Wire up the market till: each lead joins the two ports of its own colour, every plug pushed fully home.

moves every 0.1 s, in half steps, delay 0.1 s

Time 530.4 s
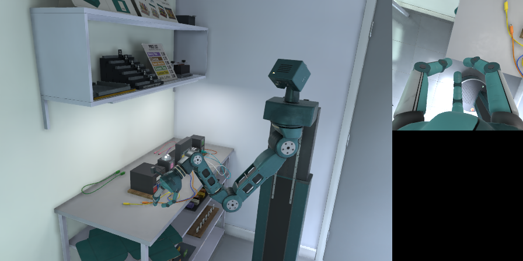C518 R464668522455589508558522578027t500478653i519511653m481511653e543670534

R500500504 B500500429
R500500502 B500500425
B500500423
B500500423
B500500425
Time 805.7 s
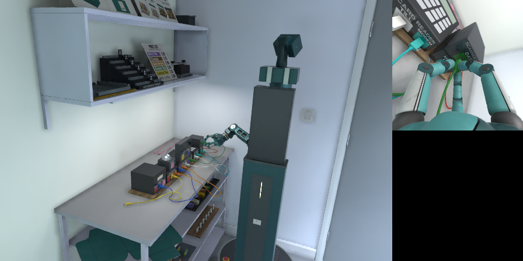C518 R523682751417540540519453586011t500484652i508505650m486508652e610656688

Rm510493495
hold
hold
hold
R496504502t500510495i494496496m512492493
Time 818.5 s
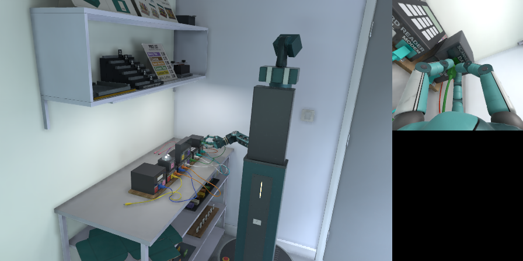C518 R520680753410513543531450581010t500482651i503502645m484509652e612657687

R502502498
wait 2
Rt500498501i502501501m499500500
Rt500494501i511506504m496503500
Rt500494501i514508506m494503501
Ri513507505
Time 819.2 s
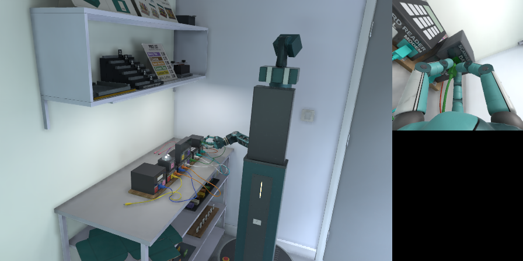C518 R520681752410513542531450581014t500480652i506504646m483510652e612657686

Ri509505504
hold
hold
Ri502501501
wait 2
R508504496500498498500
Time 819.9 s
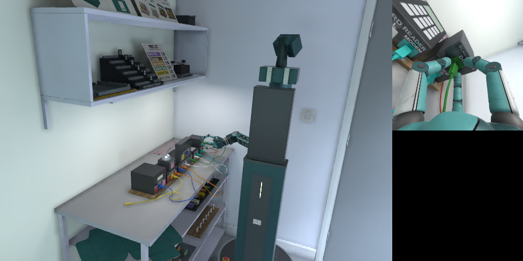C518 R520681752410513542531450581032t500476653i521512653m479512653e612657686

R516508492498496498500
R520508492498496498500
R522506492498498496500
R520508492498498496500
R518508492498498496500
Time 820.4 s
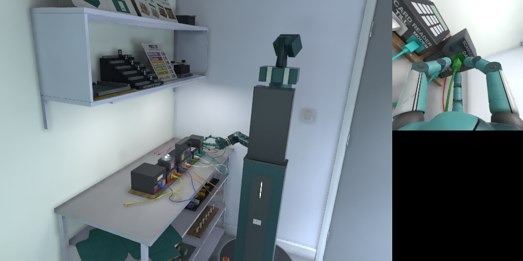C518 R524682751410516540528450582032t500476653i521512653m479512653e614657685

R512506496
hold
hold
Rt500503500i497498500m503498500
Rt500505500i495497500m505497500
Rt500505500
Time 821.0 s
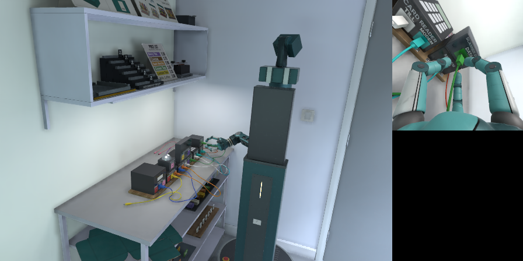C518 R527684750410518539526451583031t500476653i521512653m479512653e615658684

Rt500505500i495497500m505497500
Rt500505500i495497500m505497500
Rt500505500i495497500m505497500
Rt500505500i495497500m505497500
Rt500505500i495497500m505497500
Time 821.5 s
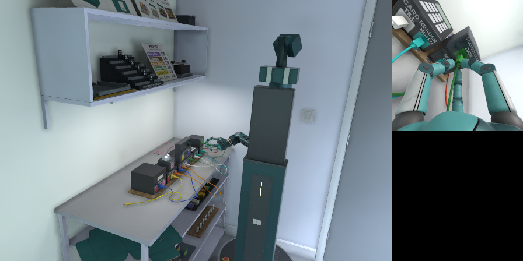C518 R527684750410518539526451583014t500485653i513507653m487508653e615658684

Rt500505500i495497500m505497500
Rt500505500i494497500m505497500
Rt500505500i494497499m506497499
Rt500505497i493496496m507496496
Rt500515492i481489487m519489488
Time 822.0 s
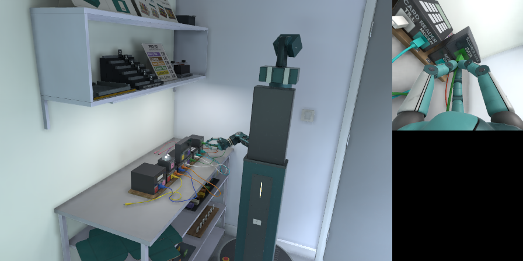C518 R527684750410517539527451583002t500491653i508504654m492505654e615658684

Rt500523486i471483478m529483478
R498500500t500525484i469482475m531482475
Rt500526484i469482474m532482474
hold
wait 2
R496498502
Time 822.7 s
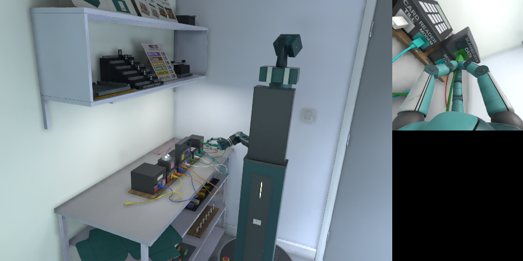C518 R527683749410517539527451583000t500491653i507504653m492505654e615658684

R496494504
R496494504
Rt500525484
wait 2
R490500506
R484500508
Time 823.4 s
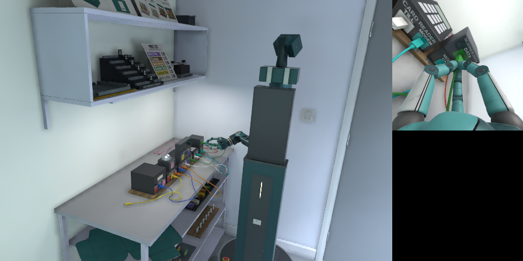C518 R527683750410518539526451583000t500491653i507504653m492505653e615658684

hold
hold
hold
hold
R482498510
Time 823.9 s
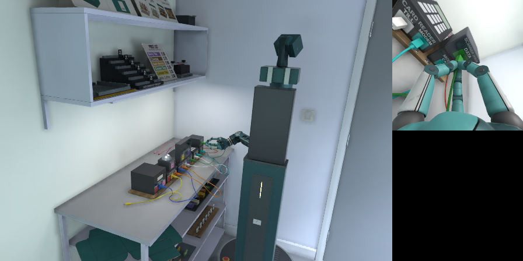C518 R527683750410518539526451583000t500491653i507504653m492505653e615658684

R480496510
R480496510
R480498510
hold
hold
R476498512
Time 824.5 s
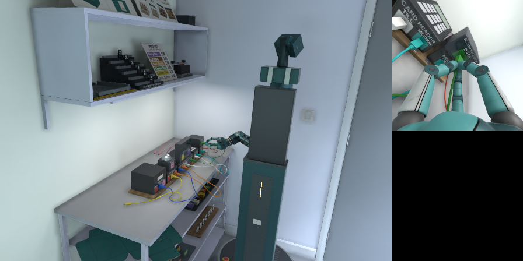C518 R526683750410518539526451583000t500491653i507504653m492505653e614657685

R474496512
hold
hold
hold
hold
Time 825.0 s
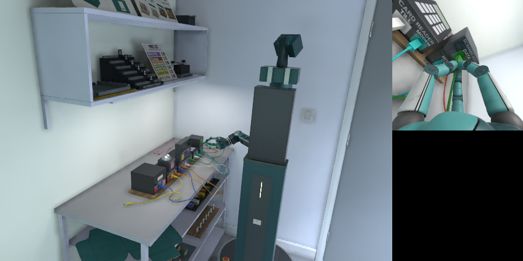C518 R525682751410518539527451583000t500491653i507504653m492505653e614657686

R486498506
hold
R486498504
R486500504
R486500504
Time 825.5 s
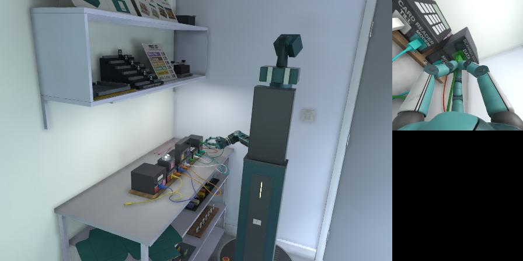C518 R524682751410518539526451583000t500491653i507504653m492505653e613657686

hold
hold
hold
R492500502
R496500500t500521487i474485479m527484479
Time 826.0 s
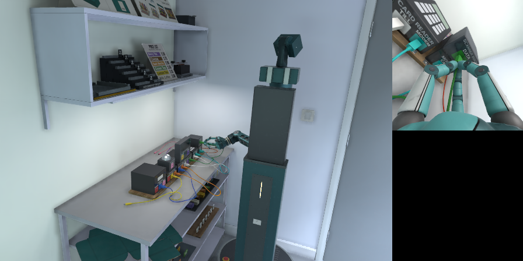C518 R524682751410518539527451583000t500491653i507504653m492505653e613657686

R500500500t500507494i489494490m511493490
R502500498t500491499i507504498m494503498
R504500498t500487500i512507500m489507500
R510500496t500485501i514508501m487508501
R514498494t500492501i509505501m491505501
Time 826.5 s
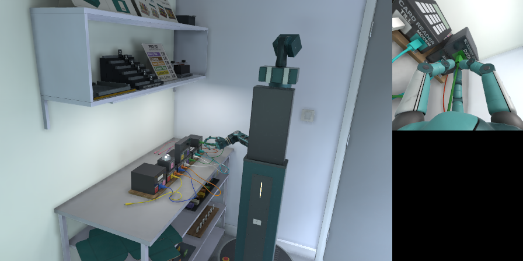C518 R524682751410518539526451583017t500482652i514508652m486508652e613657686

R524498490t500498500m497502500
R536498485t500501500
R552492477
R566482471i499500500
R568460471
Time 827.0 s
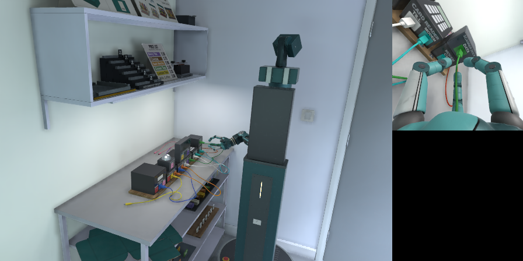C518 R534681747410518539526451583029t500477653i520511652m480512652e618659680

R560444473
R534460485
R508486496
hold
hold
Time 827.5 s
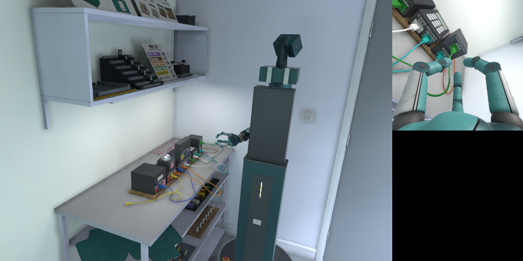C518 R545672742410518539526451583028t500477653i519511652m480512652e622660672

hold
hold
hold
R524480470t500501500m501499500
R547462439
